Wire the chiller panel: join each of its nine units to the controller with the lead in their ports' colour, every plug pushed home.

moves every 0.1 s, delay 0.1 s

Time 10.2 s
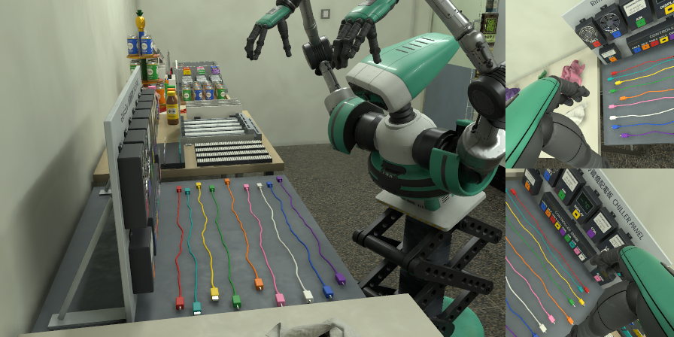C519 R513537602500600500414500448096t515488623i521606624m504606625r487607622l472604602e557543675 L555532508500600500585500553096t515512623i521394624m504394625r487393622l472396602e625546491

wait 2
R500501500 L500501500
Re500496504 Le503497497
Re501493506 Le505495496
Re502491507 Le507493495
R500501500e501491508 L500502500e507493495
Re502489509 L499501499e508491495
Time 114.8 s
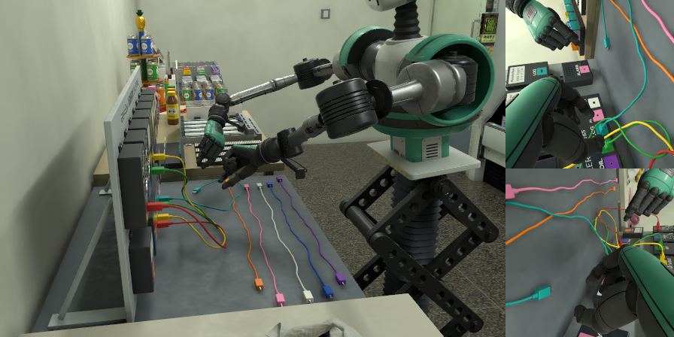C519 R458624615442578476542503409019t515524624i515571626m506544575r490540566l479539560e548562674 L481616552424560476533504406014t515474624i515433625m506456574r490460566l478461559e544548467

R494507499503491496500 L510495466494481497500
R494506499502490496500 L507494466493481498500
R495506500502490496500 L507494466493481498500e501494498
R495507500502491497500 L507494466494481498500e501494498
R494507500503491497500 L507494466494481498500e502497496
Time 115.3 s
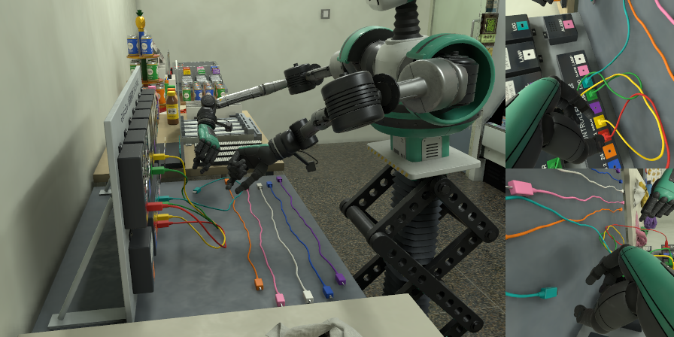C519 R456628614453583469558503418019t515524624i515571626m506544575r490540566l479539560e539565666 L488613533440559447562493422014t515474624i515433625m506456574r490460566l478461559e546545464

R495508500503491496500 L508495466494482498500e502498497
R496509499502491496500 L507496465494482498500e502498497
R497511499502491497500 L507497465495481498500e503500496
R497512500502492497500 L508500465496481499500e504503495
R498510500502493497500 L508505464498481501500e505505494
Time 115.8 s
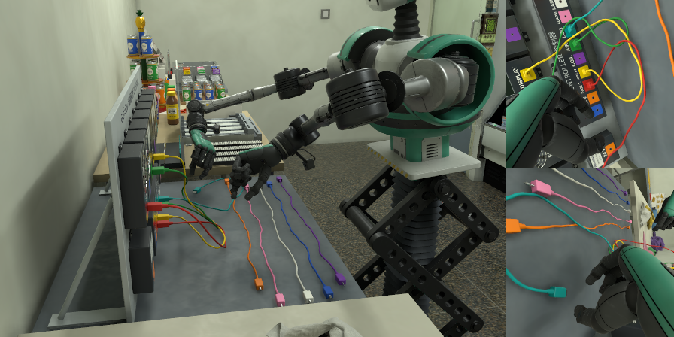C519 R454633614464587465571501429019t515524624i515571626m506544575r490540566l479539560e530567654 L493611514463555425584484447014t515474624i515433625m506456574r490460566l478461559e547544461

R500510500502494497500 L509510464500481502500
R499507500502495498500 L509514465502481504500
R499505500 L510517466503482505500
R500502500501499500500 L510518467503483505500
L510518467503483505500e510510492
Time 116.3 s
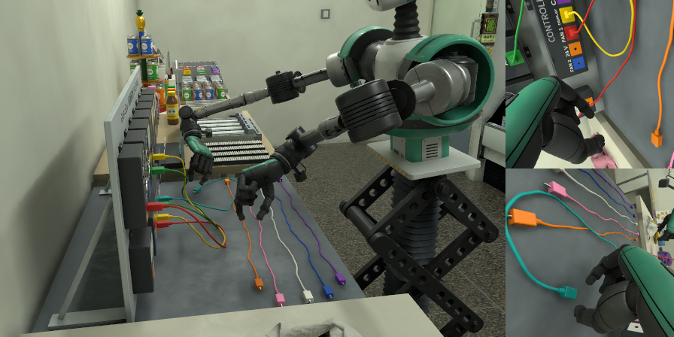C519 R454637614472589464578500437019t515524624i515571626m506544575r490540566l479539560e524568642 L499617495488556418597489479014t515474624i515433625m506456574r490460566l478461559e552549456

L509519468503482505500e510509491
L508521468503483505500e510511493
L506526470503485504500e509513494
L502529477503488503500e504513499
L498529487502493502500
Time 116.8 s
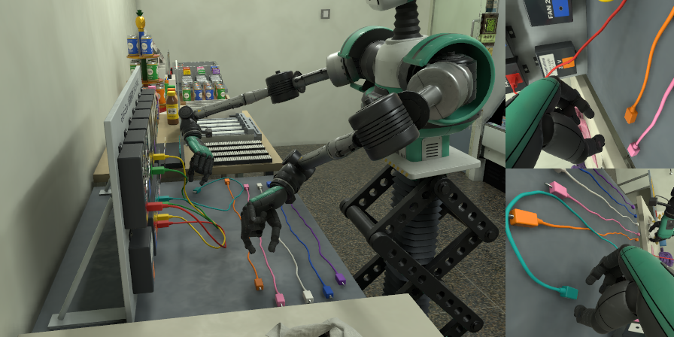C519 R454637614471589465578500437019t515524624i515571626m506544575r490540566l479539560e524568642 L504628478508560421600498509014t515474624i515433625m506456574r490460566l478461559e557555452

L496520495
L497510499
hold
hold
hold
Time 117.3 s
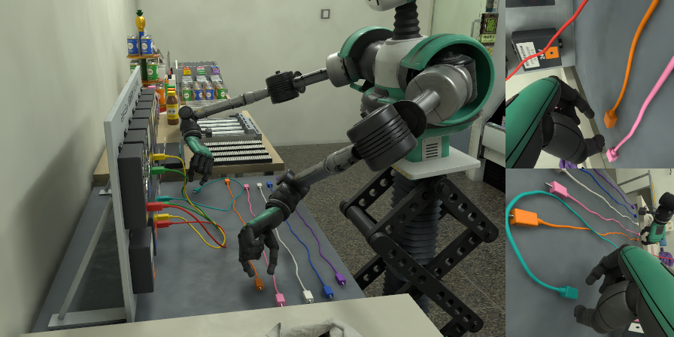C519 R454637614471589465578500437019t515524624i515571626m506544575r490540566l479539560e524568642 L503638474512562422599500515014t515474624i515433625m506456574r490460566l478461559e557560453

hold
R500505499
R501510499
R501513499
R500512500
R500511500
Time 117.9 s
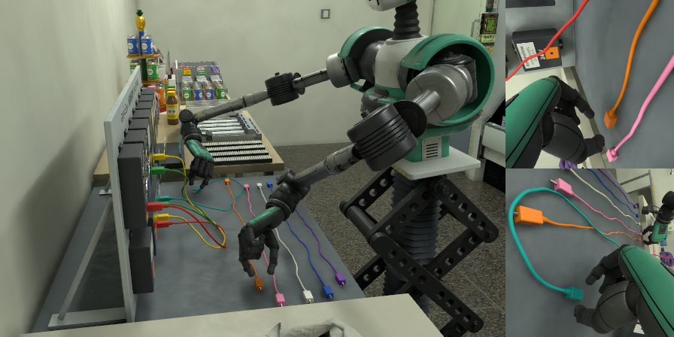C519 R454641614471589465578500437019t515524624i515571626m506544575r490540566l479539560e523569640 L503638474512562422599500515014t515474624i515433625m506456574r490460566l478461559e557559453

R500510500
hold
R500502500
hold
hold
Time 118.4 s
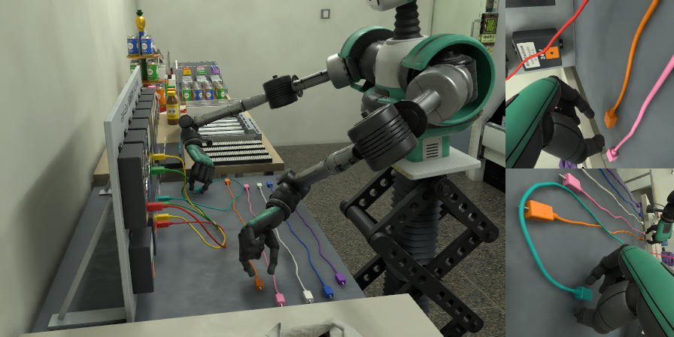C519 R454645614471589465578500437018t514524624i515571626m506544575r490540566l479539560e521570633 L503637474512562422599500515014t515474624i515433625m506456574r490460566l478461559e557559453

Rt501502500i500497500
Rt501504500i500495500
R500502500500500500500
Rt501504500i501494500
Rt501504500i501493499
Rt501504500i501492499
Rt501504500
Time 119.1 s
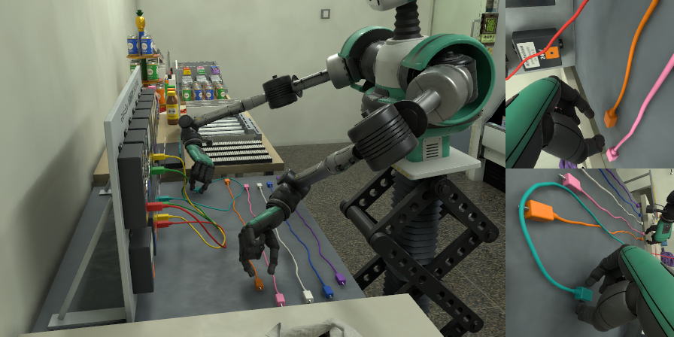C519 R454644614471589464578500437013t514528624i515568626m506543574r490540566l479539560e521570632 L503638474512562422599500515014t515474624i515433625m506456574r490460566l478461559e557559453

Rt501504500i501495500
Rt501504500i501495500
Rt501505500i501495500
Rt501500500
Rt501506498i501492497m500500499r500500499l500501499
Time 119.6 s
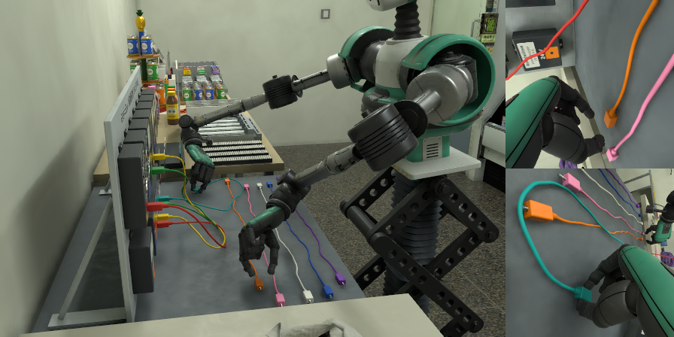C519 R454644614472589464578500437006t515532625i515562626m506543575r490540566l479539560e521570632 L503637474512562422599500515014t515474624i515433625m506456574r490460566l478461559e557559453

Rt501512496i502486495m500500497r500500497l501500498
Rt502517494i503482493l501500497
Ri503484494m500500497r500500497l501501497
Rt502516495m500500497r500500497l501500497
Ri503483494m500500497r500500497l501500498
